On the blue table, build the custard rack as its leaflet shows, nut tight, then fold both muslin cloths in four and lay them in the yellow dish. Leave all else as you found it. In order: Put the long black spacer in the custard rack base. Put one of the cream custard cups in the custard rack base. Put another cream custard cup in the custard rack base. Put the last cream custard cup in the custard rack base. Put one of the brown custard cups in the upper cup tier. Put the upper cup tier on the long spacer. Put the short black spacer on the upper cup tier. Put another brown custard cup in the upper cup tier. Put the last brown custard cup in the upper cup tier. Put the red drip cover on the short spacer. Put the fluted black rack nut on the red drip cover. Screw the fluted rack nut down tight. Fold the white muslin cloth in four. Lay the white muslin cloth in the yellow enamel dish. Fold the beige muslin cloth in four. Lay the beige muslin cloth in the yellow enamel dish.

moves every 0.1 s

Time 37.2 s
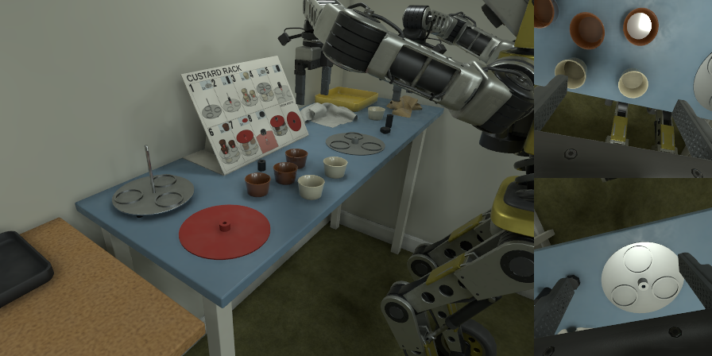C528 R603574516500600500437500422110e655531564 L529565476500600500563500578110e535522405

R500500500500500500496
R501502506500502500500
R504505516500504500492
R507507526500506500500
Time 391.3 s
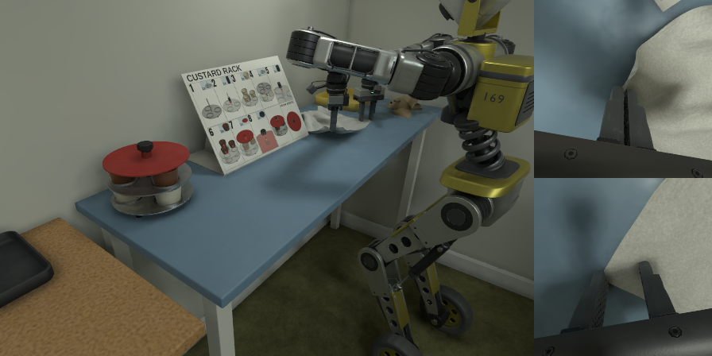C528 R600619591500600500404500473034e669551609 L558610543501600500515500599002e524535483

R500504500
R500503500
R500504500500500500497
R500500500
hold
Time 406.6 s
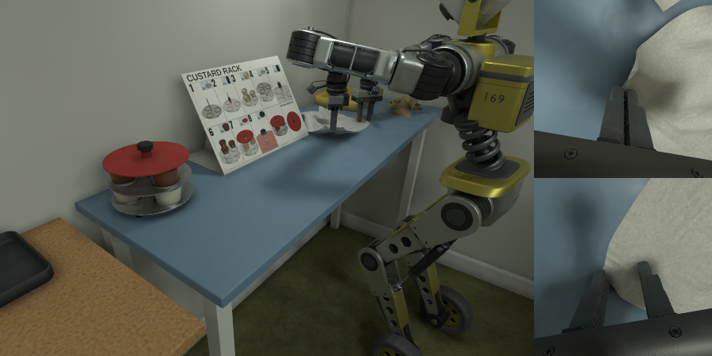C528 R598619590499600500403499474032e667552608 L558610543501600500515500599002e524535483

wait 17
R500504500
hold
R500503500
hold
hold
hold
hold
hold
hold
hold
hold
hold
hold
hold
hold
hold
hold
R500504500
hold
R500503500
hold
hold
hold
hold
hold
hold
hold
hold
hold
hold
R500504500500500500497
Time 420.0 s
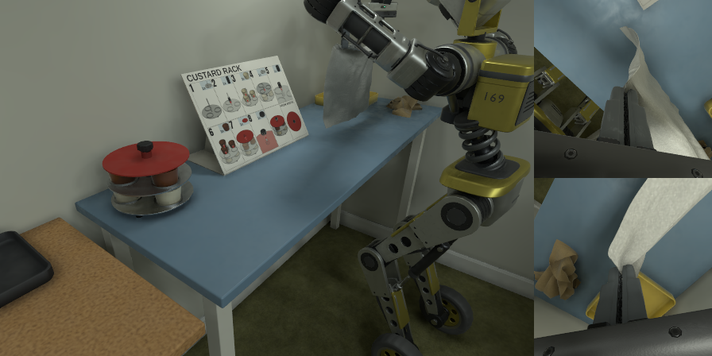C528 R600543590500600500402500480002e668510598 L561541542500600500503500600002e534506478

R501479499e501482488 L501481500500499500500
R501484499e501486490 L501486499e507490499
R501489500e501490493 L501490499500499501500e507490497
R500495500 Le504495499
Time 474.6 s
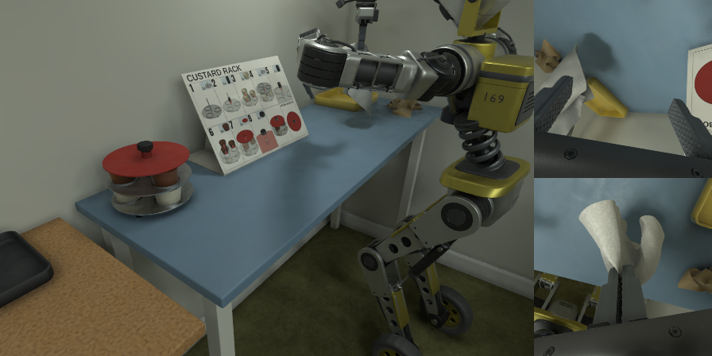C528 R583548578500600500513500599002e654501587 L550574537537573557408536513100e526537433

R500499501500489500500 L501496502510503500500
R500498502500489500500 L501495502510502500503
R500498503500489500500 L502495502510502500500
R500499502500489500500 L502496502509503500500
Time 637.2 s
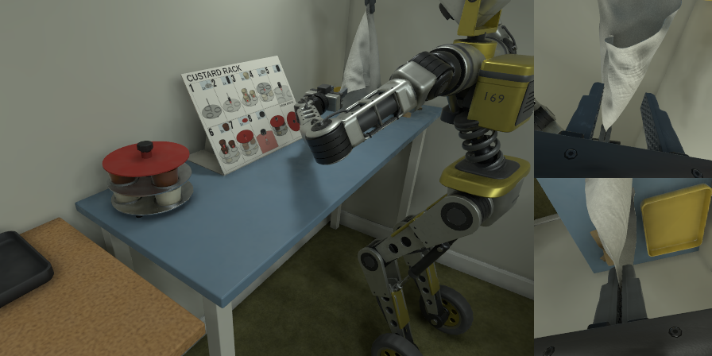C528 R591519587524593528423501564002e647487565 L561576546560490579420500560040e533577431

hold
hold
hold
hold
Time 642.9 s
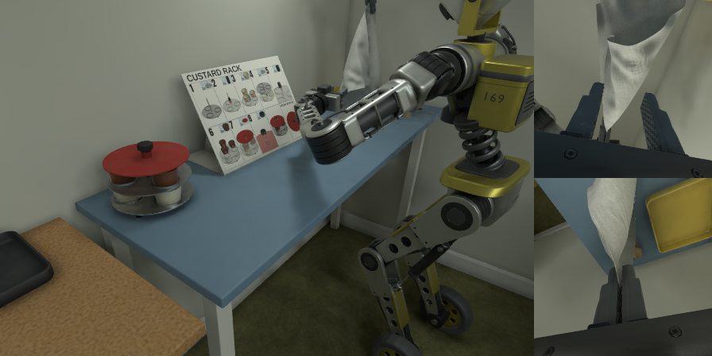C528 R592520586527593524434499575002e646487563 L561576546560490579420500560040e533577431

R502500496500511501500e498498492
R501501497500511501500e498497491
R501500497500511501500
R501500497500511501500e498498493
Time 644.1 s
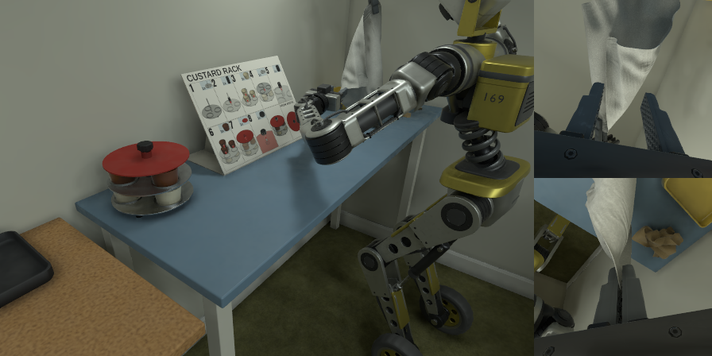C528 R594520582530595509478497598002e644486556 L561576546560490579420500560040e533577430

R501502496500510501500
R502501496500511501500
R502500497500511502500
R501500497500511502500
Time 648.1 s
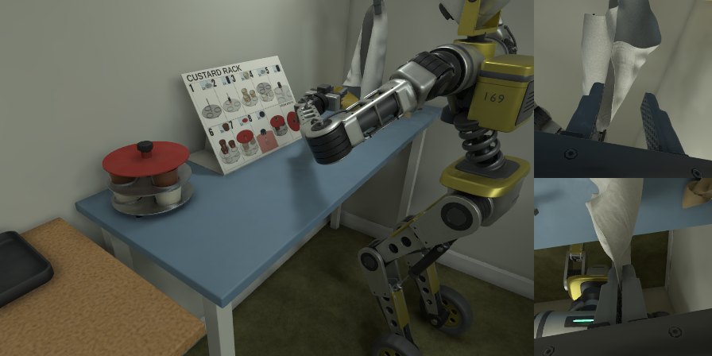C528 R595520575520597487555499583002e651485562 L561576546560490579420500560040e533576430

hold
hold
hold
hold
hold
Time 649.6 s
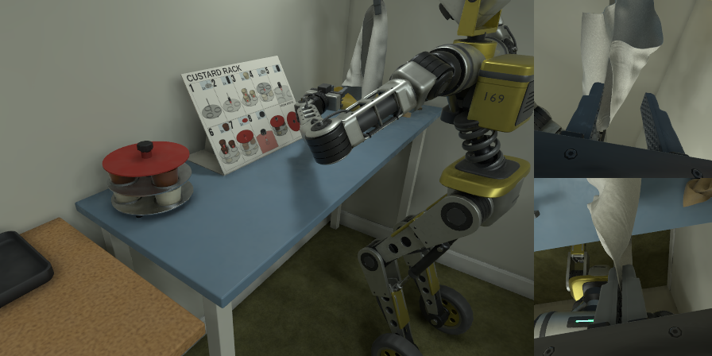C528 R595520575520597486558499582002e651485563 L561575546560489579420500560040e532577431

R499501499501508501500 L503497502
R499501499501509500500 L503497503
R499500499500509500500e502501505 L504497503
R499500499500508501500 L504497503499499501500
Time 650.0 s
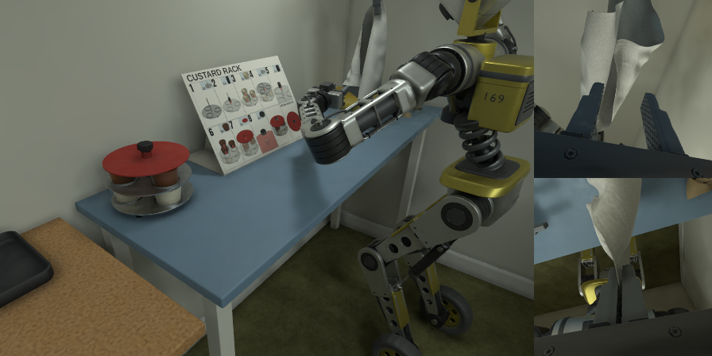C528 R594520574517597485568499573002e652485564 L563574547559490580420500560040e532577432

R499501500501508501500e504501505 L503496503499499501497
R499500499501509500500 L503496502
R499501499500509500500e502501504 L503497503
R499500499501508500500 L503497503500499500500
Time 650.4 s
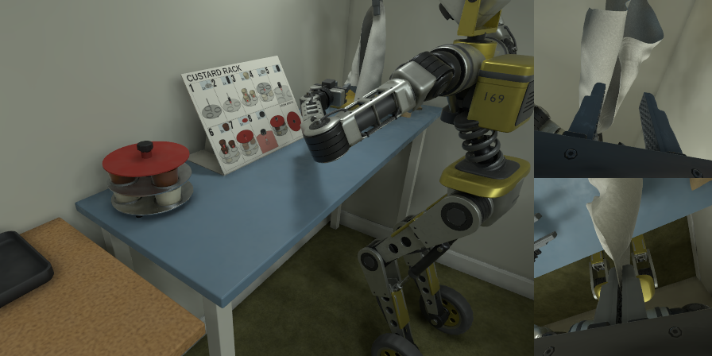C528 R594521574515598484577499564002e654485566 L564573549559491581419500559037e532576432

R500500499501508500500e503501504 L503496503
R499500498501509501500 L503496503
R499501500500509501500e504501504 L503497503
R499500499500508501500 L503497503499499500500
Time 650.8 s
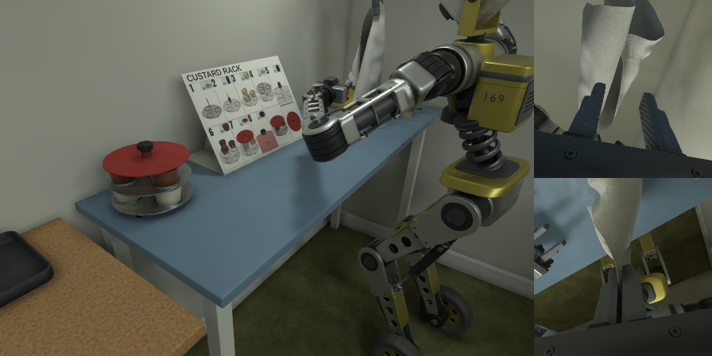C528 R594521574512598483584499553002e655485568 L566571550558491581419500558037e531576433

R499501499501508500500e503501504 L504496503
R499501499501509500500 L504496502
R499501500500509500500e503501505 L503497503
R499500499500508501500 L503497503500499501500
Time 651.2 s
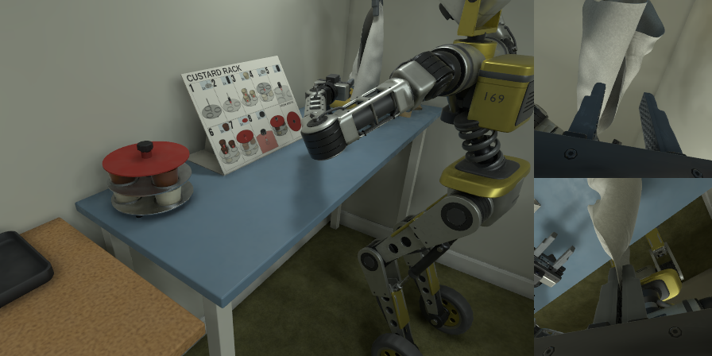C528 R593521573509598483591499542002e657486569 L567569551557492582418500557037e530576435

R499500499501508501500e503501504 L503497503
R499500499501509500500 L503496503
R498501500500509500500 L504496503500500500497
R499501499501508500500e503500502 L504497503499499500500
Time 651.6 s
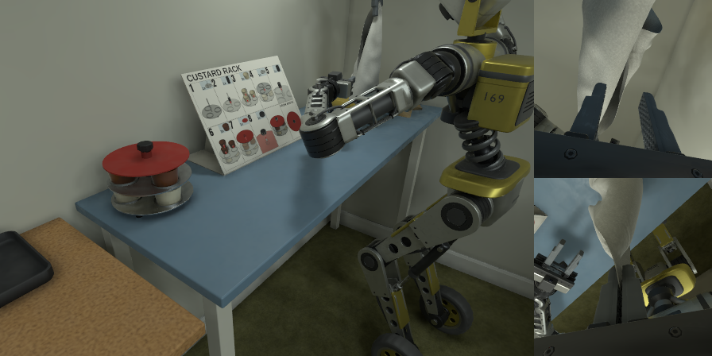C528 R593521573506598482595499530002e658486570 L569568553557492582418499557034e530575436

R499500499501508501500 L503497503
R499500500500508501500 L503497502
R499500500500507500500 L502497502
R500500499501505500500 L502498502
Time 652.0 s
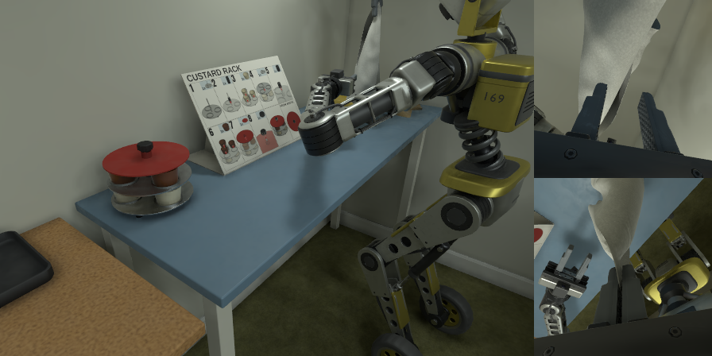C528 R592521573504598483598500519002e659486570 L570567554556493583417500556034e529574437

R500500499501503500500
R500500500500502500500 L501499500
hold
hold
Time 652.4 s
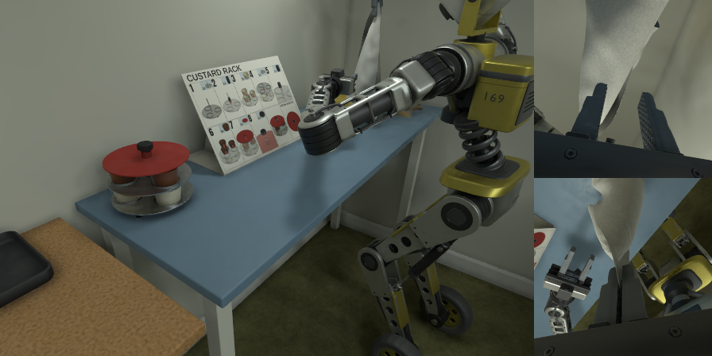C528 R592522572503599483599499516002e659485570 L571566554556493583417500556034e529574437

hold
hold
hold
hold
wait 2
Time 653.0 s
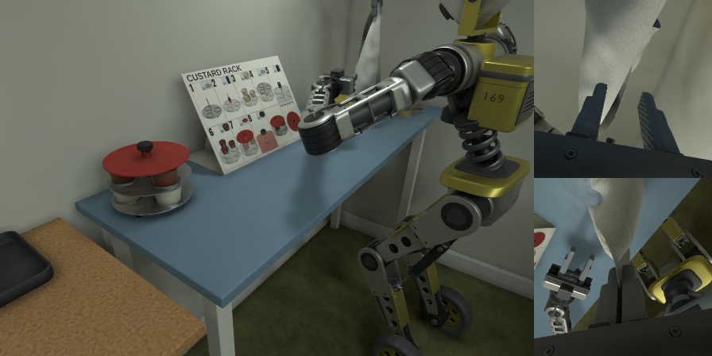C528 R592522572503599483599499516002e659485570 L571566554556493583417500556034e529574437

hold
hold
hold
hold
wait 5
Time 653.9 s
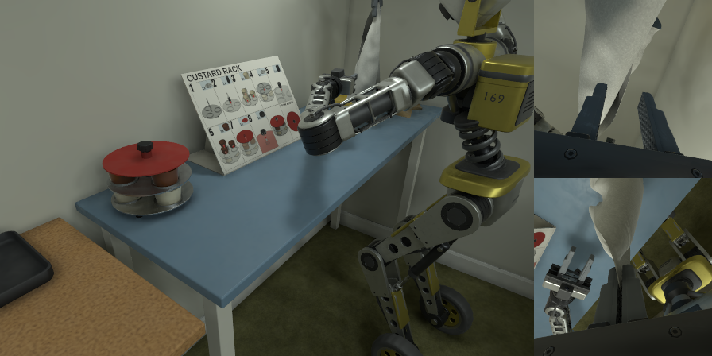C528 R592522572503599483599499516002e659485570 L571566554556493583417500556034e529574437

hold
hold
hold
hold
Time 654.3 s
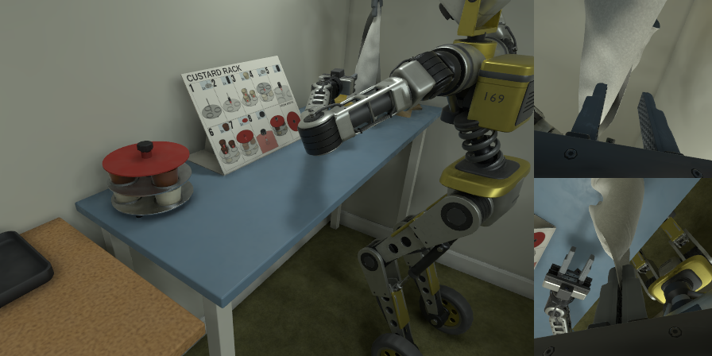C528 R592522572503599483599499516002e659485570 L571566554556493583417500556034e529574437

hold
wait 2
L501498504
L501495509499499501497
L502493513
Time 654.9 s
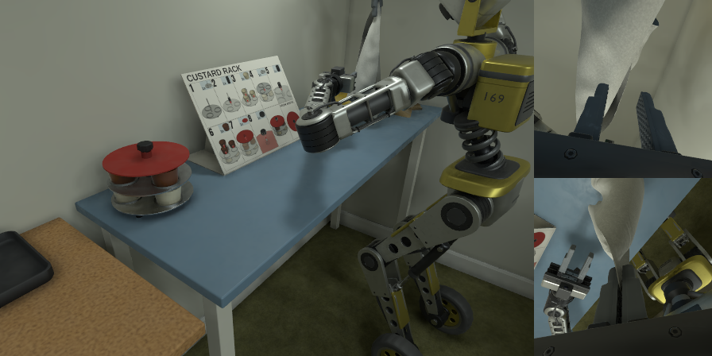C528 R592522572503599483599499516002e659485570 L571565557555494583417500555031e528574439

L502492514498500501500
L502492515498500501500
L502492516498500501497
L503491516498500501500
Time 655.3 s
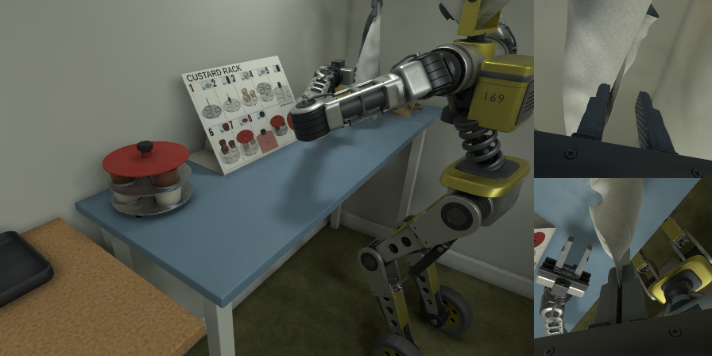C528 R592522572503599483599499516002e659485570 L572562563556497583417500556028e524570447

L503491515
L502492513499500501500
L501494512498500501500
L501495509
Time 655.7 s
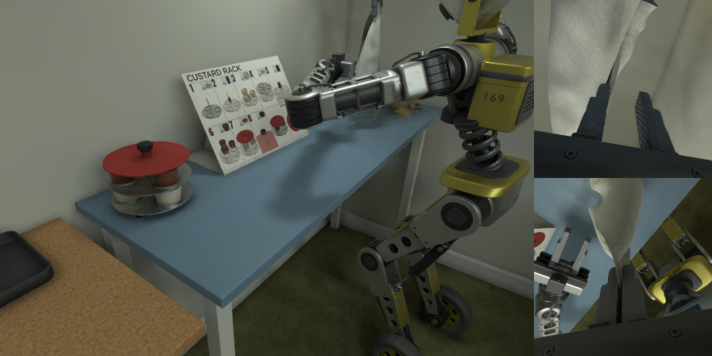C528 R592522572503599483599499516002e659485570 L573558569556500583417500556028e522565454

L501497506499499501497
hold
L501499501500500500500
hold
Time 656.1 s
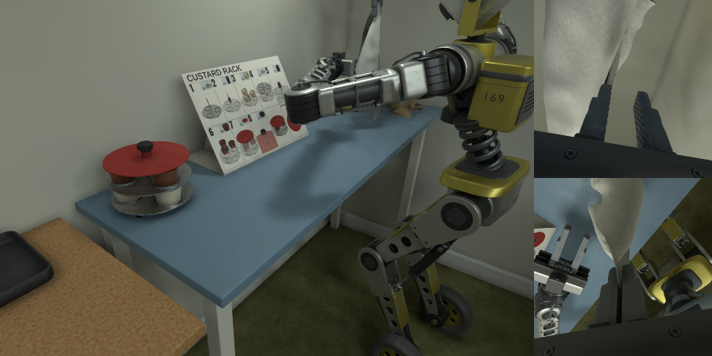C528 R592522572503599483599499516002e659485570 L573557571555500583417500555025e521563456

L500500500
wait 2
L501500502
L504500505500501500500
L506500508
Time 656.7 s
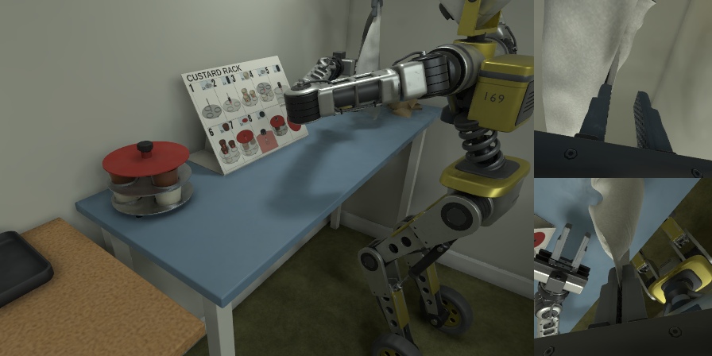C528 R592522572503599483599499516002e659485570 L574557572556500583417500556025e521563458

L506500510500501500500
L507500510
L507500510500501500500
L507500510500502500500
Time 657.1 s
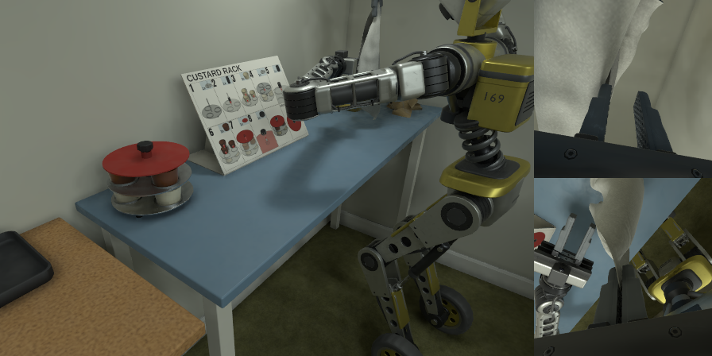C528 R592522572503599483599499516002e659485570 L577557576557500582418500557025e521563463

L507500510
L507500510
L507500510501501500500
L507500510
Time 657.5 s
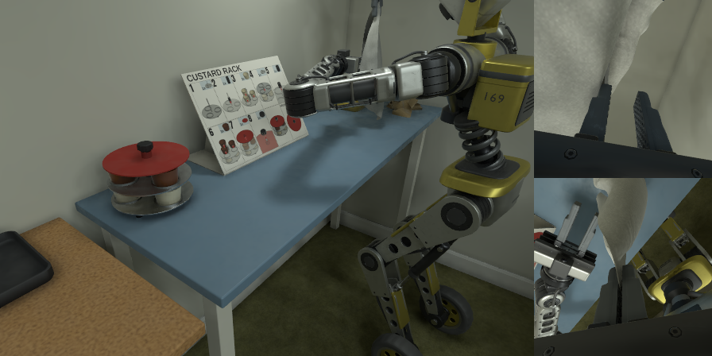C528 R592522572503599483599499516002e659485570 L580557580559500581419500559025e521563469

L507501510500500500500
L507501510
L507501509
L507501509
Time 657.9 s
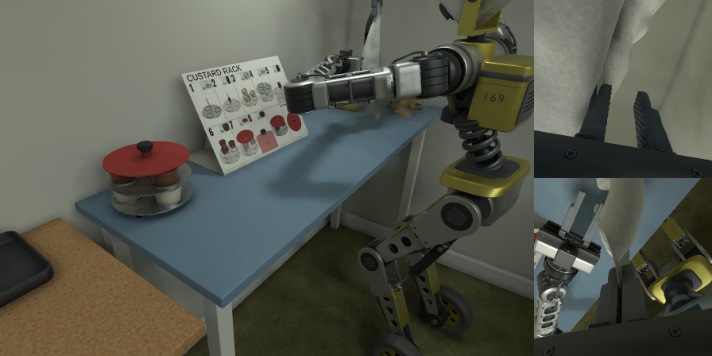C528 R592522572503599483599499516002e659485570 L584558585559500581419500559025e522562475

L506502509
L505506507
L504510504
L503511502
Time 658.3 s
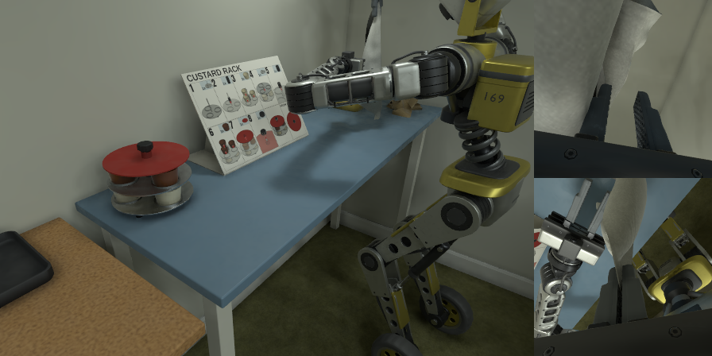C528 R592522572503599483599499516002e659485570 L586560588559500581419500559025e523564478

L502512501
L501512500
L501512500
L502512500
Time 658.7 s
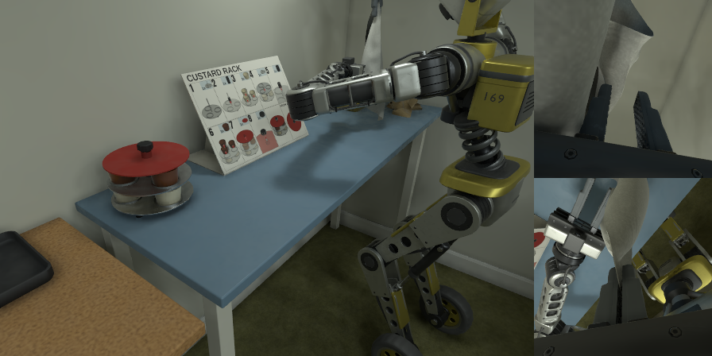C528 R592522572503599483599499516002e659485570 L587565588559500581419500559025e524568478

L502512499
L502512499
L502512499
L502511499
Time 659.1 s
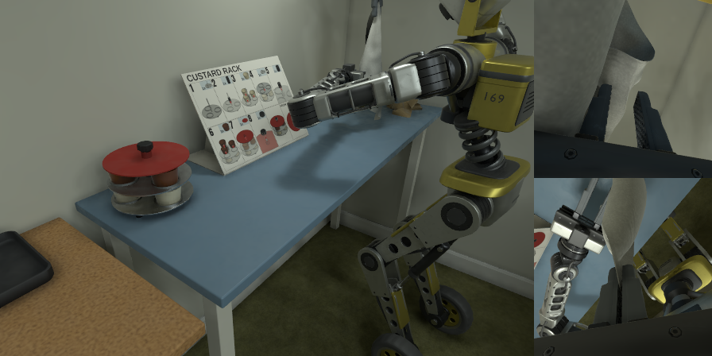C528 R592522572503599483599499516002e659485570 L588571588559500581419500559025e525573477

L501509499
L501507500
L501505500
hold
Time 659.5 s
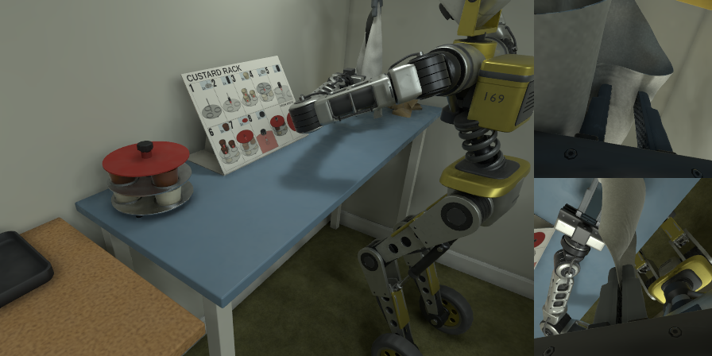C528 R592522572503599483599499516002e659485570 L588574587559500581419500559025e527576477

hold
hold
hold
hold
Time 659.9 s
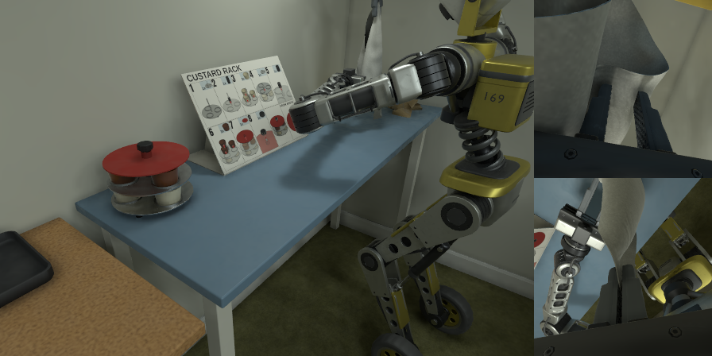C528 R592522572503599483599499516002e659485570 L588574587559500581419500559025e527576477

hold
hold
hold
hold
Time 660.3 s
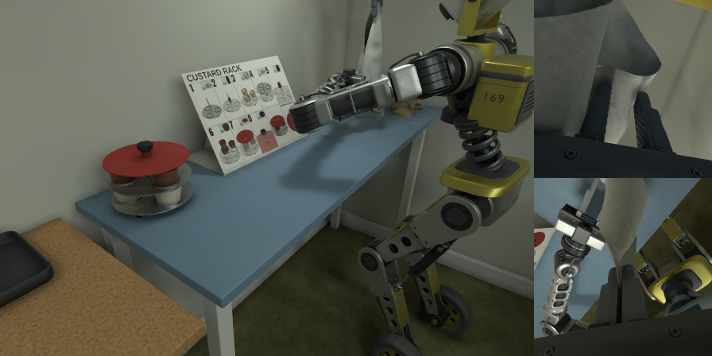C528 R592522572503599483599499516002e659485570 L588574587559500581419500559025e526576477

hold
hold
hold
hold
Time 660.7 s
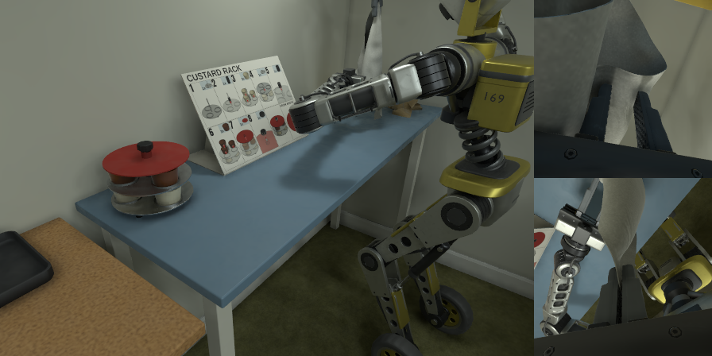C528 R592522572503599483599499516002e659485570 L588574587559500581419500559025e526576477

hold
hold
L497499497
L493497494500501500500
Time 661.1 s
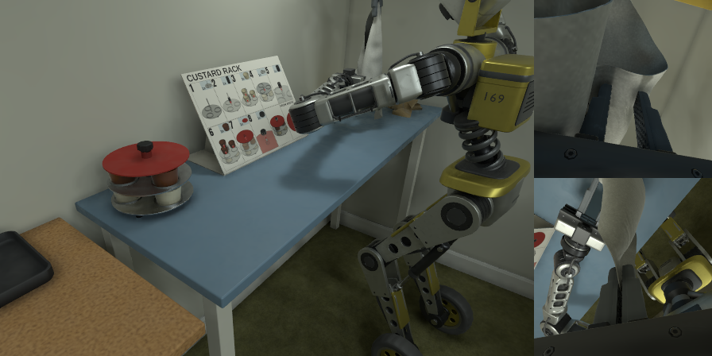C528 R592522573503599483599499516002e659485570 L588574587559500581419500559025e526576476

L490495491500502500500
L488495489
L487494488500502500500
L487493488
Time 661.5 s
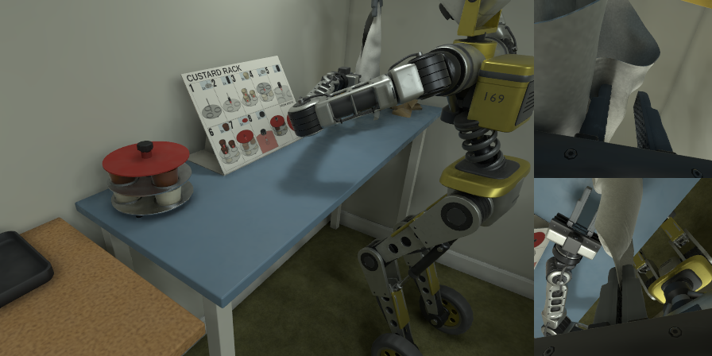C528 R592522572503599483599499516002e659485570 L583572583560500580420499560025e525576471

L488491489499502499500
L490489490499502499503e496491491
L493486493500502500500e495488494
L496484495
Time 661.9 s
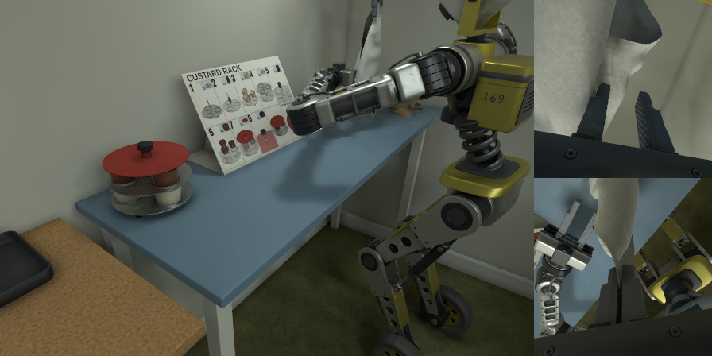C528 R592522572503599483599499516002e659485570 L578567578563500578422501563028e524573466

L498482497500501500500
L499481497500501500503
L499481497
L499482497500501500500
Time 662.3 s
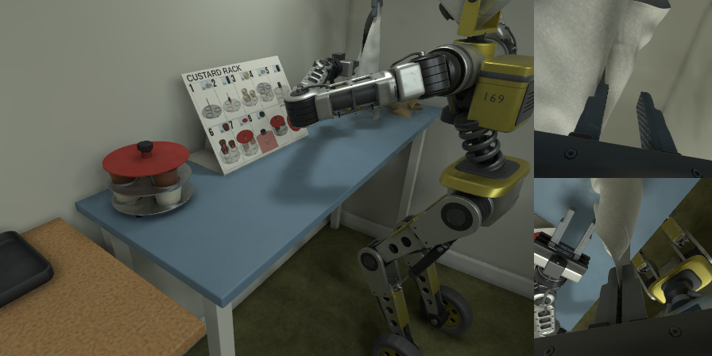C528 R592522572503599483599499516002e659485570 L577558577564500577423500564031e522567466

L499482497
L499482497
L499484497500501500500
L499486498500501500503
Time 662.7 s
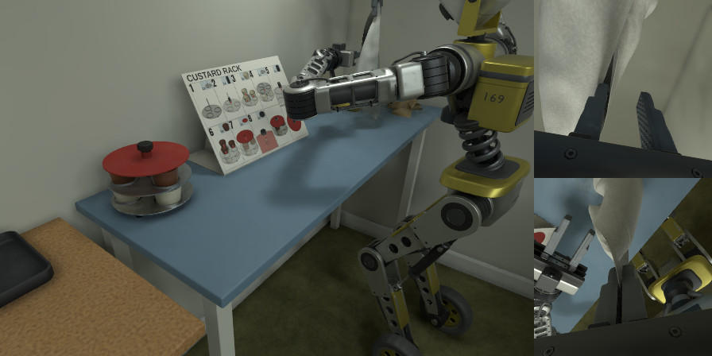C528 R592522572503599483599499516002e659485570 L577551575565500576424500565031e521562465

L499489499
L500493499
L500497499
hold
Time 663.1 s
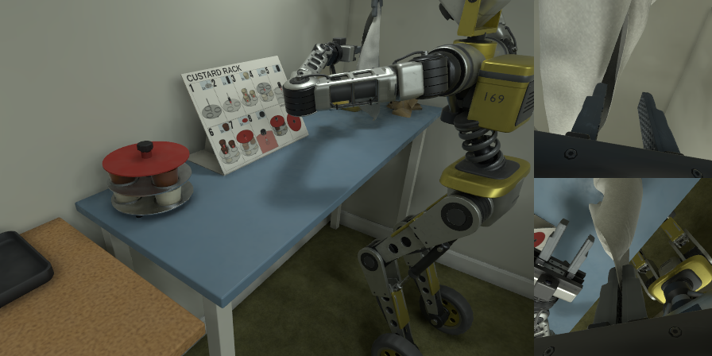C528 R592522572503599483599499516002e659485570 L577548575565500576424500565034e520560465

hold
hold
hold
hold
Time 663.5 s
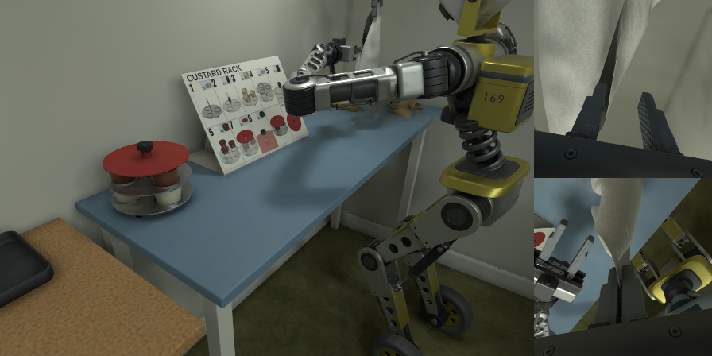C528 R592522572503599483599499516002e659485570 L577547575565500576424500565034e520560465

hold
hold
hold
hold
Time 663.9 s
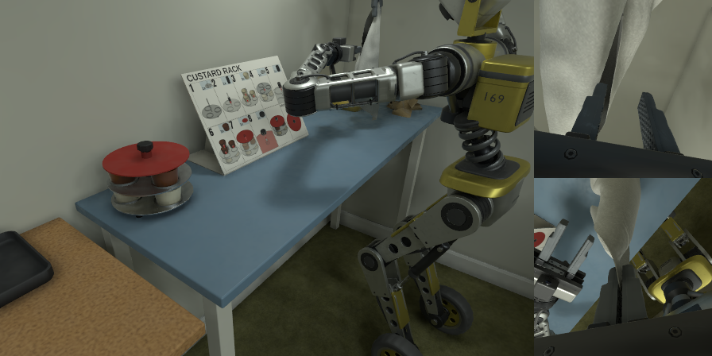C528 R592522572503599483599499516002e659485570 L577547575565500576424500565034e520560465

hold
hold
hold
hold
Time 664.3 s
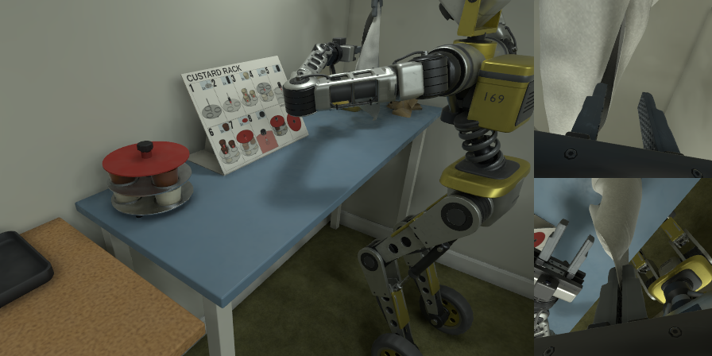C528 R592522572503599483599499516002e659485570 L577547575565500576424500565034e520560465

hold
hold
hold
hold
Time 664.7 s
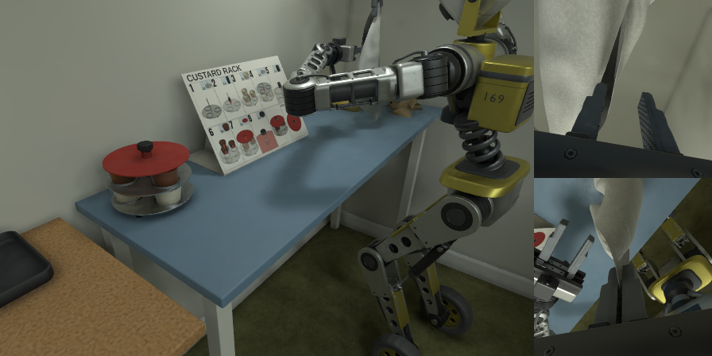C528 R592522572503599483599499516002e659485570 L577547575565500576424500565034e520560465

hold
hold
hold
hold
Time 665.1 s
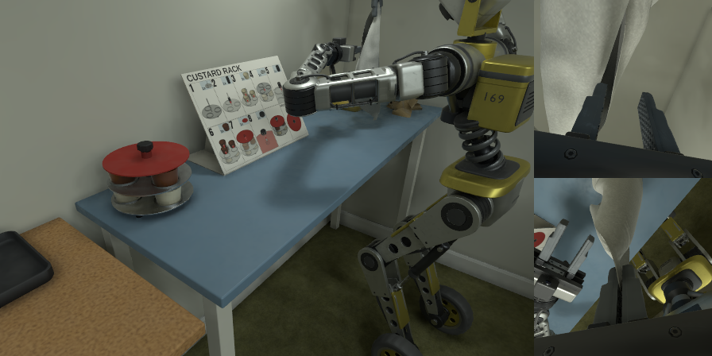C528 R592522572503599483599499516002e659485570 L577547575565500576424500565034e520560465

hold
hold
hold
hold
hold
